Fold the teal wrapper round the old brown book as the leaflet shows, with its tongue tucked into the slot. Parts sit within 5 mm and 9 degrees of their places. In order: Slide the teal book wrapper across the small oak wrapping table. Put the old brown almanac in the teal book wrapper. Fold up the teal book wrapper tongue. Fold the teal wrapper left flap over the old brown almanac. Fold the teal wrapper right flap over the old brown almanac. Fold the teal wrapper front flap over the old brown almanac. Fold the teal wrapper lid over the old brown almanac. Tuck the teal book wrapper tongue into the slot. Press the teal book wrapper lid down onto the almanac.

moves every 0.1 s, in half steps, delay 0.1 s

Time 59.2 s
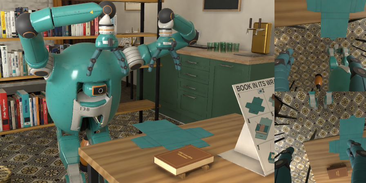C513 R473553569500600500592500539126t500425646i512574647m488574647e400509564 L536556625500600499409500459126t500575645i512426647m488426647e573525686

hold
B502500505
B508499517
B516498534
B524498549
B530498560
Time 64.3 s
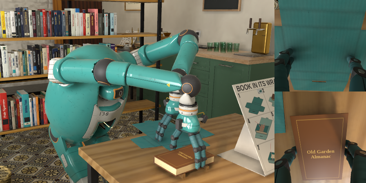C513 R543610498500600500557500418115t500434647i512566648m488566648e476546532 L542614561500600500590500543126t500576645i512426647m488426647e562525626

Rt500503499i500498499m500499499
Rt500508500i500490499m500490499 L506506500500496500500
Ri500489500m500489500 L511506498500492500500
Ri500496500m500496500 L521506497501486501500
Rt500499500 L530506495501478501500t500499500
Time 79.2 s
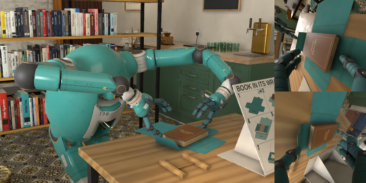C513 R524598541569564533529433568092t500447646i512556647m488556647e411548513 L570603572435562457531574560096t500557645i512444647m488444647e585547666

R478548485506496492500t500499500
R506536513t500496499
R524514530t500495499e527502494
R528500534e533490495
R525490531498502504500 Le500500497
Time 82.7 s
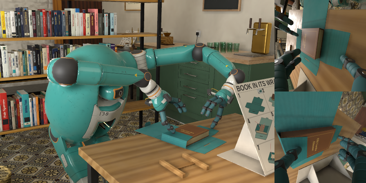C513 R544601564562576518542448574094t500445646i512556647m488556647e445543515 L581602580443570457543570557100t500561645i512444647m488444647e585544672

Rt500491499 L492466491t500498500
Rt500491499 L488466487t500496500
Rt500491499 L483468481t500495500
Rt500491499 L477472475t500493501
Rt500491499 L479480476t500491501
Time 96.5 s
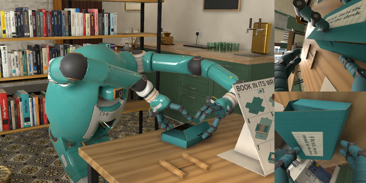C513 R546604565571571502441557557096t500443645i512556647m488556647e451540518 L566598543428552454530583547096t500557646i512444647m488444647e577557637

R509512489517500519500
R511510488520500520500 L500502503500498500500
R509510492520500520500 Lt500500499
R506510495516500518500
R503512495513500515500e511494506
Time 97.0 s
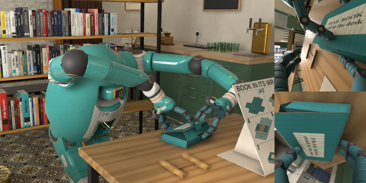C513 R548606564559579513433539564095t500444645i512556647m488556647e452536520 L566598543429552453530583547096t500557645i512444647m488444647e577556638

R506514492512500513500
R506512492511500512500 L496498501
R504508496508500509500i500499500 L499498501t500499501
R504506496507502507500i500498500 L496498504
R504506496505500506500t500499500 L496500504
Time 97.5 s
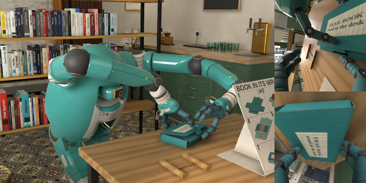C513 R548608563552583520430527566096t500444645i512558646m488556647e454537520 L566598544428552453529583547097t500558645i512444647m488444647e578556639

R503504495504500504500 L496500504
R502504496503500503500i500497501 L496500504
R502504496503500503500i500496501m500499500
R503504497504500504500
R503506497507500507500i500495501m500498500
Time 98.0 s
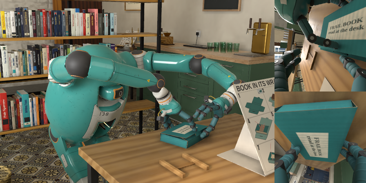C513 R549609562549584523429522567097t500443645i512558646m488557647e455538520 L565598544429552453529583547096t500557646i512444647m488444647e578555640

R503508497507500507500i500495501
R502506496505500506500i500494501
R502508496505500506500m500498500
L501502499
R500506497501502504500m500498500
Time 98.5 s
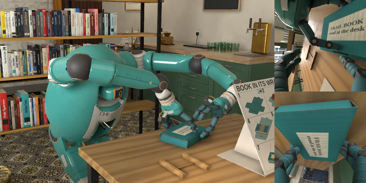C513 R549610562544585528428515568097t500443645i512557647m488557646e456541520 L565598544428552453529583547096t500557646i512444647m488444647e578555640

hold
Ri500494500m500497500
Rt500501501
R500506497t500496501i500499501m500503501 Lt500505500i500495500m500495500
R497500500t500488500i500508501m500511500 L504500496t500513500i500488500m500489500
R494492502t500487500i500510501m500513500 L510496494t500515499
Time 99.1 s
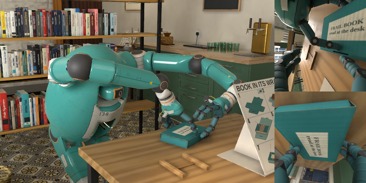C513 R549610562544586528429515568099t500441646i512557647m488558647e456541520 L565598544428552453529583547100t500559646i512442647m488442647e578556640

R494472505i500510500m500508500 L521480497t500510499
R490452504t500498500i500505499e489472502 L533462510t500502500
R468440485t500502500e459464493 L540446536t500498500
R447436467e433468485 L543434561
R435434457e420476483 L543430569
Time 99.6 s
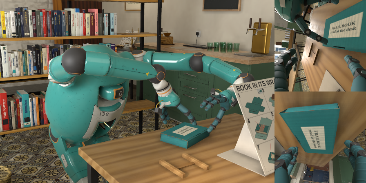C513 R544599560543586528429514569119t500431646i512567647m488568647e452535519 L573589549428552453529583547120t500569645i512432647m488433647e578553640

R435434457e419478487 L541430570
R435436457e420480491 L541432570
R437440460e427484496 L540436566
R462462475 L524460542
L508488515
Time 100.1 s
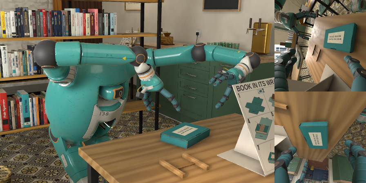C513 R527582549544586528429514569119t500432646i512568647m488568647e430529516 L583571567429552453529583547119t500569645i512432647m488433647e583543656

R501500499
hold
L500500500
hold
R497516500500498503500t500508500i500492500m500492500 L490516506500498497500t500491500i500507499m500507499
R495544497502496509500t500511500i500488500m500489500 L472544520500492492500t500488500i500511499m500511499e511488557
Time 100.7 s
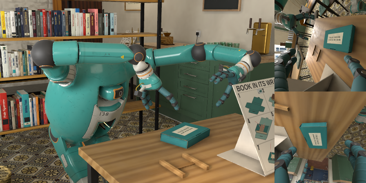C513 R526582549543586528429513569119t500432646i512568647m488568647e429529516 L584571568428552453529583547119t500569645i512432647m488433647e583542657

R490564495502494511500t500508500i500493500m500493500 L460564530501488486500t500491500i500507500m500506500
R489570497502494514500t500505501i500496501m500497501 L454566533501488486500t500495501i500504501m500503501
R489568497502496514500t500496500i500498500m500498500 L456570531502488485500t500504500i500503500m500502500
R493562498502496511500t500499500m500497500e519520497 L456568529502488485500t500501500
R499554501501496507500t500501499m500498499e521512500 L458560522499490487500t500499499
